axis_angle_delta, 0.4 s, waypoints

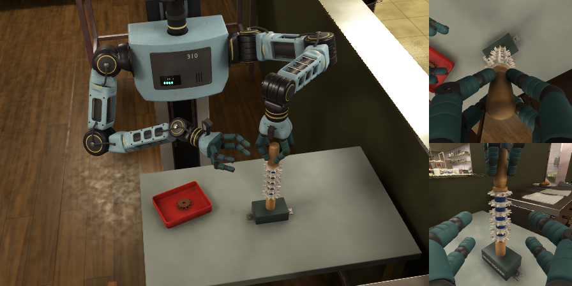R 423 130 188, 71 70 -1, 70 -71 0, 66, tips 19 -41 131, 19 41 131, -19 41 131, -19 -42 131. L 509 214 262, 0 0 -100, 54 84 0, 11, tips 18 13 131, 19 -14 131, -19 -13 131, -19 14 131. Base. Camera 1501 -85 1200, -75 10 -66, 16 99 -3

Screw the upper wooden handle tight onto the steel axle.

right position: 0.0 0.0 0.0; gripper: 6.6; thumb: 0.0 -0.1 0.0; index: 0.0 0.0 0.1; middle: 0.0 0.0 0.0; ring: 0.0 0.0 0.0
left position: -0.1 0.0 0.0; rotation: 0.00 0.00 1.00 63.5; thumb: 0.0 0.0 0.0; index: 0.0 -0.1 0.0; middle: 0.0 0.0 0.0; ring: 0.0 0.0 0.0
base: 0.0 0.0 0.0
